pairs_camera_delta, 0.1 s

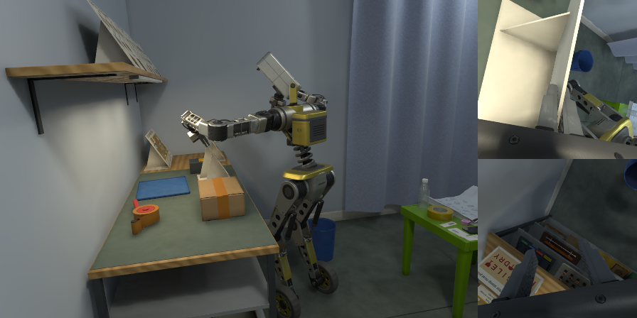R 265 -324 2297, -12 83 54, 74 44 -51, 54. L -180 -84 1781, 40 62 68, 81 -58 5, 3. Base. Camera 556, -6 -97 -23

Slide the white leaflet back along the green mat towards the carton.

R: position x=+0 y=+0 z=+0 | L: position x=+0 y=+1 z=+0 grip=+23 | base forward=+0 left=+0 turn_left=+0.0
